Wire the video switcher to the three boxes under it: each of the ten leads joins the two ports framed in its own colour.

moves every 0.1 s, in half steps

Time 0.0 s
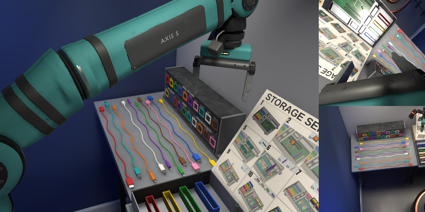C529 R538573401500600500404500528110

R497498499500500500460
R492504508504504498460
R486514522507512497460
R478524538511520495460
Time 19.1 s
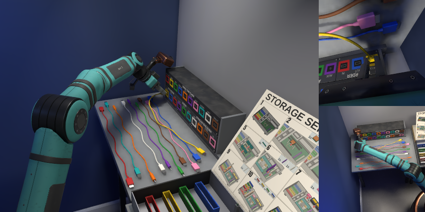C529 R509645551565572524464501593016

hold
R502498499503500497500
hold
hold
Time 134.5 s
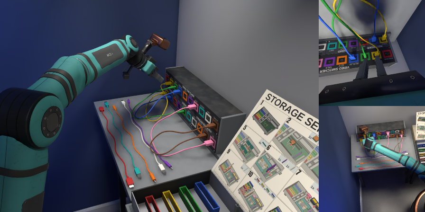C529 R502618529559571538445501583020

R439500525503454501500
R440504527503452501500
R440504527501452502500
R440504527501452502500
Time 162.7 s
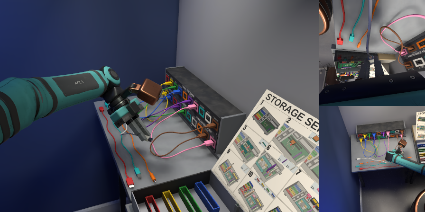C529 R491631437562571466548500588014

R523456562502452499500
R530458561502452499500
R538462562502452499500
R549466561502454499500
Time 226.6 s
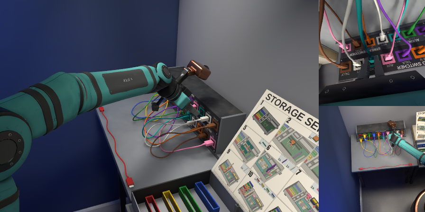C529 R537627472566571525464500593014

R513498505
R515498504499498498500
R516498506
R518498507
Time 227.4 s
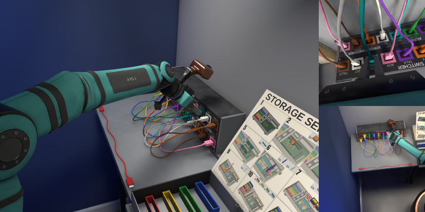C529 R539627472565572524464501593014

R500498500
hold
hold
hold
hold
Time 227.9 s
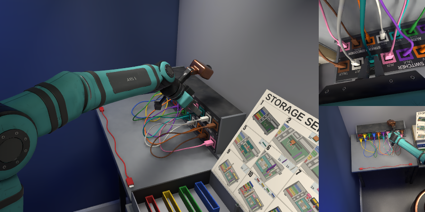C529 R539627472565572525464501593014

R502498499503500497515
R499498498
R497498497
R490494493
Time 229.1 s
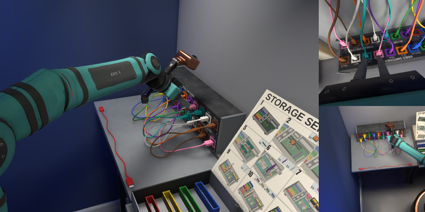C529 R525618474563571532455500589029

R394508558500456500500
R393512561500454500500
R392514561501452502500
R391514564501452502500
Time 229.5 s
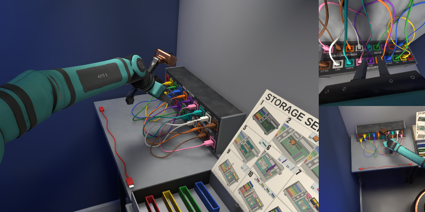C529 R507620484553571547433501574029

R390512562501452502500
R390514562501454502500
R392514561501454502500
R392514561503454501500
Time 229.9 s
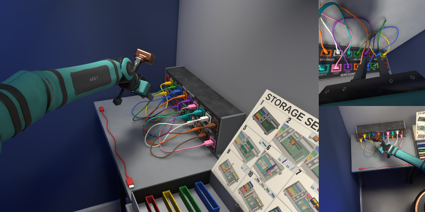C529 R488623495538571559415501553029

R392512561503452501500
R390512562501452502500
R390514562501452502500
R390514562501452502500
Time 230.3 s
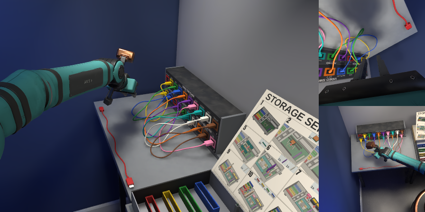C529 R470625506520571567404501528029

R392514561501452502500
R392514561501452502500
R393520561501454502500
R395524560501454502500
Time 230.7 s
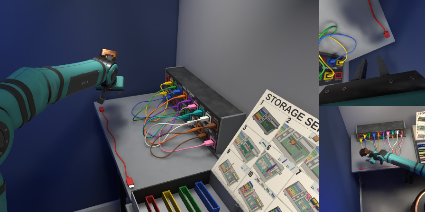C529 R451629516501571570400501501029

R408538554501456502500
R422554550501458502500
R445570540501464502500
R467578528501470502500
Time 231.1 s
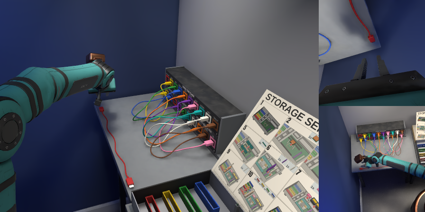C529 R438635524486571569402500479029

R484574518501478502500
R493558510501484502500
R498536505
R500516500500496500500
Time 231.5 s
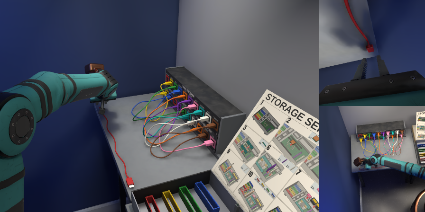C529 R435648528476571566406500466029

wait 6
R501496497
hold
hold
R501508497
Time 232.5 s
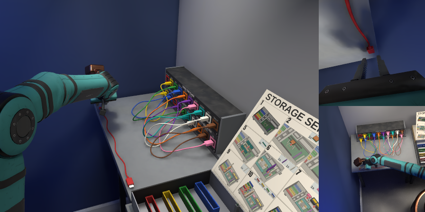C529 R435649528476571566406500466029

R499518498
R499528498
R499530498502502499500
R499528498
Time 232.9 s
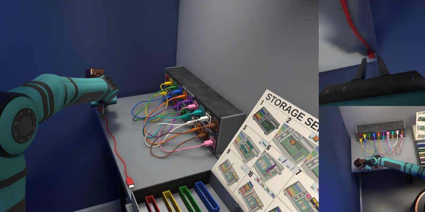C529 R435654528476571567406500466029

R499522498
R499512498
R501504497
hold
hold
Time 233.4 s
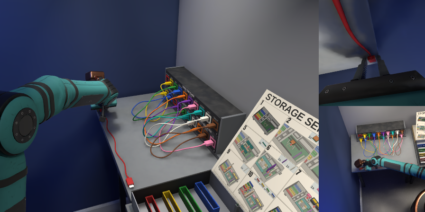C529 R435656528477570567406500466029

R501498497500500500471
hold
hold
hold
R501492497500504500500
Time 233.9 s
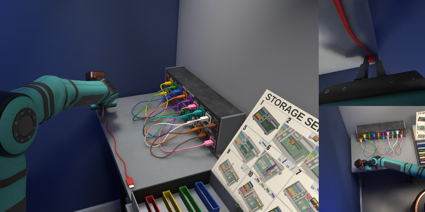C529 R435656528476570567406500466019

R505478496500510500500
R508458494500520500500
R512440492500528500500
R518428492500536500500
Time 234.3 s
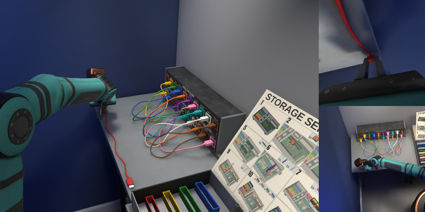C529 R436651527483571569403500476019

R525424491502542499500
R535428489502546499500
R543434489502548499500
R552442490500550500500
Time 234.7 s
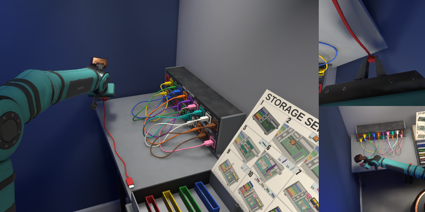C529 R441639526501571571400500501019

R557450490500550500500
R561456490499548498500
R563456489501548497500
R566460490501548497500
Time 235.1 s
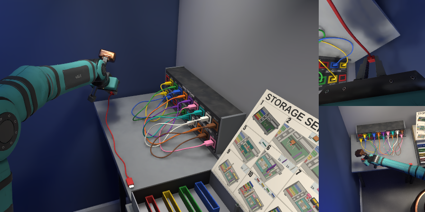C529 R452632524521571568404500529019

R568464490500550500500
R568466491500550500500
R571470492500550500500
R573474496499548498500
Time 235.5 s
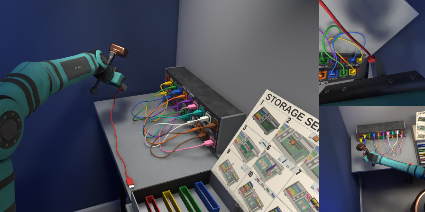C529 R463626523539571559417500555019

R574480498499548498500
R575486502499548498500
R579494504500548500500
R582500507500550500500
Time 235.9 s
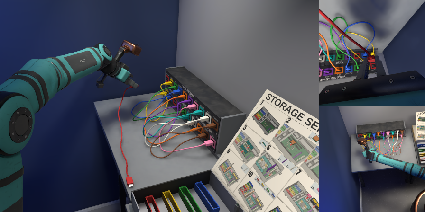C529 R474623524553571548433500574019

R583504509500550500500
R584514511499544498500
R584530513499536498500
R577540510499526498500
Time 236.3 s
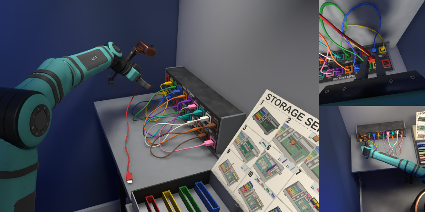C529 R490626526564571530458500591019

R565542504
R555532495
R554520483500502500500
R556514479
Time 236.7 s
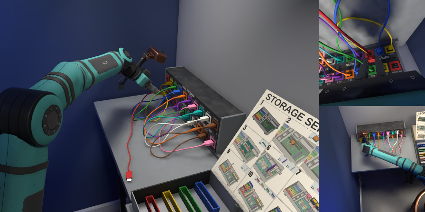C529 R501632526566570525464500593019

R558512483
R555514495
R551518506
R540528511
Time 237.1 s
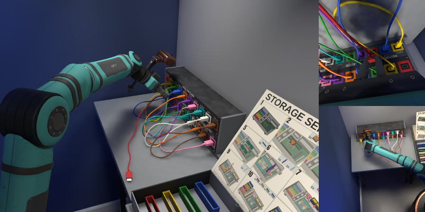C529 R510635525566571525464500593019

R526538510
R514546507
R507548506
R502538504
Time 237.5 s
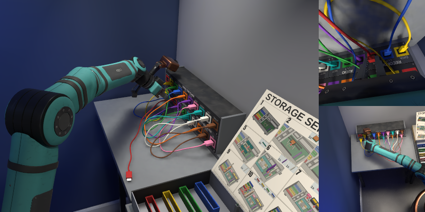C529 R514642526566570525464500593019

hold
hold
hold
R499498498
hold
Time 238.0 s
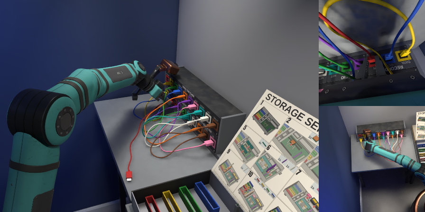C529 R514645527566570525464500593019

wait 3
R500498500
R503500503
R505500502
R508498503
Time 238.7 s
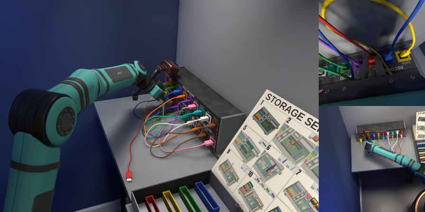C529 R514645527566570525464500593019

R508496503
R511496504
R512498503
R515498504
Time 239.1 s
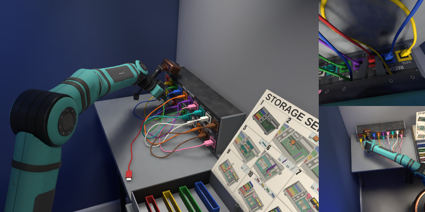C529 R515645528566571525464500593019

R518500505
R521500508502498499500
R521500508
R526500510
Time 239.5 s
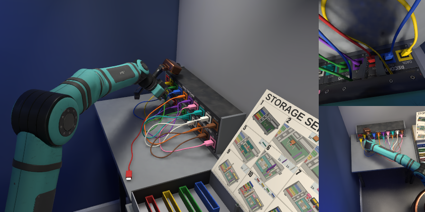C529 R516645528565572525464500593019

R499498498500500500500
R494500496502500499500
hold
hold
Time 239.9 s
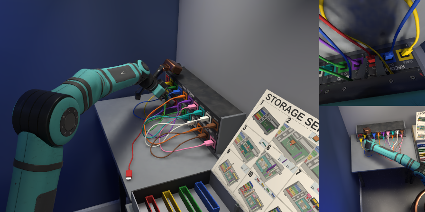C529 R517645528566571526464500593019

hold
hold
R498500496500500500510
R496500495
R493500494
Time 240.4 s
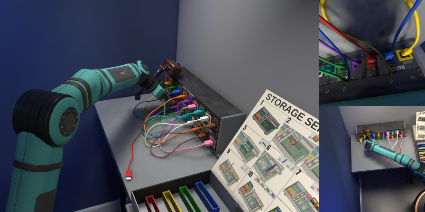C529 R517645528566571526464500593028

R491496495
R483488492
R474476490
R459454486
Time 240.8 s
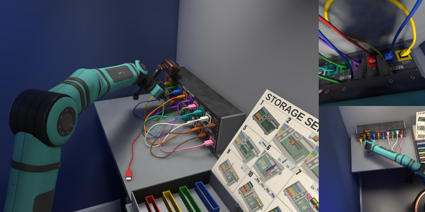C529 R514644527566571525464500593029

R449432483
R443408484
R443394486
R449396488500502500500
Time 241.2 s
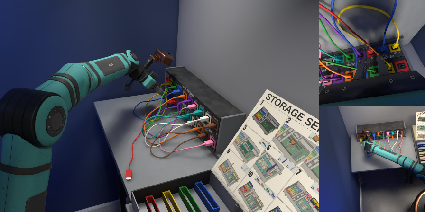C529 R505631525566571526464500593029

R458408484500506500500
R468434473500512500500
R472456458500518500500
R476480436500528500500
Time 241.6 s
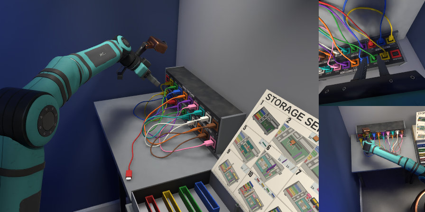C529 R499618521567571522469500595029

R479500419499536498500
R481512408499542498500
R479518400500546500500
R477520394500548500500
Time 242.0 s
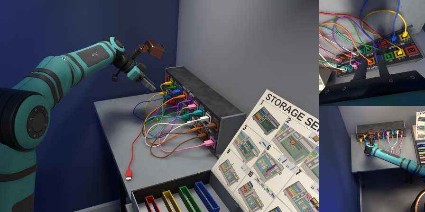C529 R496619509570571509488499599029

R479522393498550501500
R479522393498550501500
R479524393498550501500
R479524393498550501500
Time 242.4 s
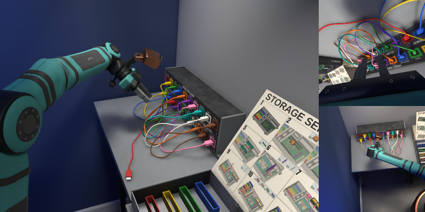C529 R492624489569571486520499598029

R478522392498550501500
R478522392498550501500
R477522394498550501500
R477522394498550501500
